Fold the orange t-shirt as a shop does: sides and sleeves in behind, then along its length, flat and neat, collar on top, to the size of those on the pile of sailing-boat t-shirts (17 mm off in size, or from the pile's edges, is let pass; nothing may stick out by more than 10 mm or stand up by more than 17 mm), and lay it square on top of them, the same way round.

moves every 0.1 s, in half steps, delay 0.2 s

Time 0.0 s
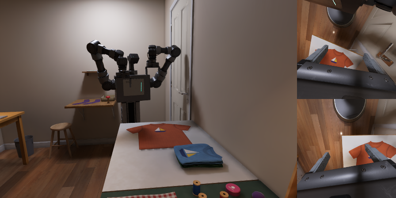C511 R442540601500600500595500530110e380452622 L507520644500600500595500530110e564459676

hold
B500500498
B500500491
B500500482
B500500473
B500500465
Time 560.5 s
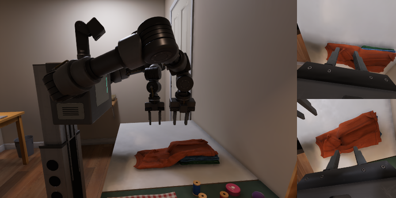C511 R533570440498597526600502500043e504484370 L505583479500599489600499500044e514494543

R454548480496498499500 L480526481502496500500
R450550482494498499500 L478528479
R450550482494498501500 L478528479502498500500
R448548483494496501500 L476530479502498500500
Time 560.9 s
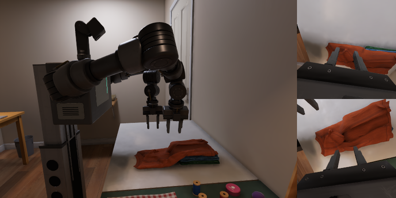C511 R524580436497597523600502501043e505489367 L501588475501599490600500502044e516498536

R447548485496496501500e504522497 L476530481502498500500
R447546485496498501500 L476530481502498500500
R447546485494498501500 L476530481502496500500
R445544487494498499500 L472532480
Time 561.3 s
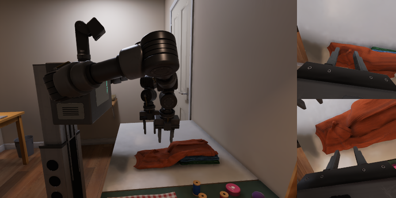C511 R513590433496598519600503504043e506494366 L496594471500600491600500503044e517503528

R443544489496496498500 L471532478498498498500
R441542489497496496500 L467534478498498498500
R437544488497498496500 L463536477496496498500e497530457
R439542490497498496500 L463536477
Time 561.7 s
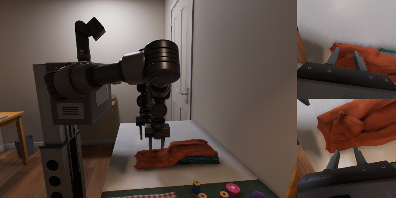C511 R502599430497599516600502505043e507500367 L491601467502600491600499505044e517509520

R441540491497498496500 L464536479496498498500
R448536493497498496500 L472534484496498498500
R456536494497498496500e510534530 L479532489498498498500
R468530498e511530526 L487528494498498498500
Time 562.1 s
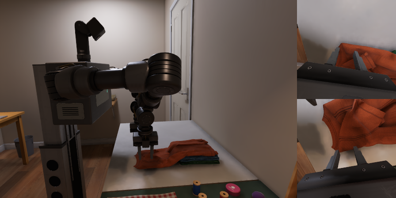C511 R489608428500599513600499507043e510509371 L483608463503599489600498507044e516516512

R478526497498500498500e504528517 L492522497
R484520498500500498500e503522508 L494516499
R490514499 L498510500500500498500
R494508499500500498500 L498508500
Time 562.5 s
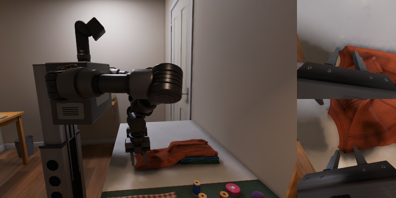C511 R483614428502599512600497507043e511514375 L481614461504599488600497508044e515521510

hold
hold
hold
R500504500 L500504500
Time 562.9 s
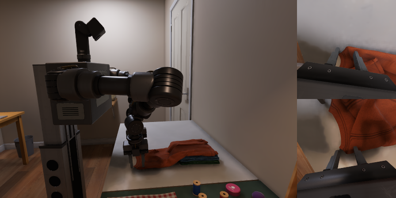C511 R482615428503599512600496508043e511516375 L480615461505599488600496508044e515522509

R500508500 L502506500
R500508500 L502508500
R500506500 L502506500
R500504500 L500504500
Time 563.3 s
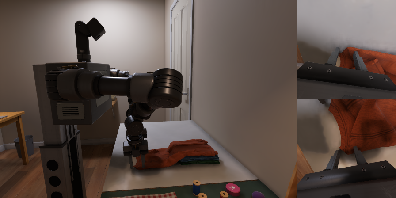C511 R482616428503599512600496508043e511517375 L481616461505599488600496508044e515523510

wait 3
R500502500 L500502500
hold
R500502500 L500502500
R500502500 L500502500
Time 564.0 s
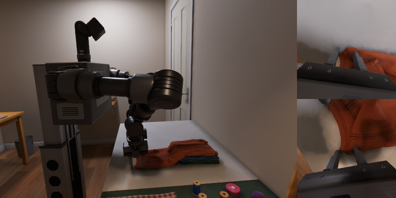C511 R482617428504599512600496508043e511518375 L481617461505599488600496508044e515523509

R500504500 L500504500
hold
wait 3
R502502500500500502495 L502502500500500502494
R504504501 L504504501
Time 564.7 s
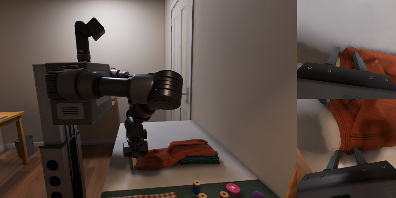C511 R482617428504599512600495508043e511518375 L481617461506599488600495508044e515524509

R506504501500500500490 L506504501500500500488
R506502501 L506502501
R506504501500500500490 L506504501500500502490
R508504501500500502490 L508504501
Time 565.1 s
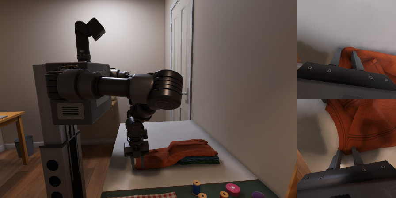C511 R483617428504599512600495508032e511518375 L482617461506599489600495508031e515523510

R506502501500500502496 L506502501500500502497
R508504501 L508504501
R506504501500500500492 L508504501500500500492
R508502501 L508502501
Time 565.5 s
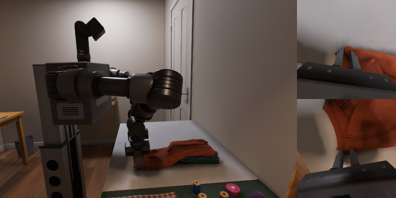C511 R484617428503599512600496508019e511517374 L483617461505599488600496508019e516523512

R506504501500500500497 L506504501500500500496
R508504501 L506504501
R508502501502500500495 L508504501
R510504501 L508504501
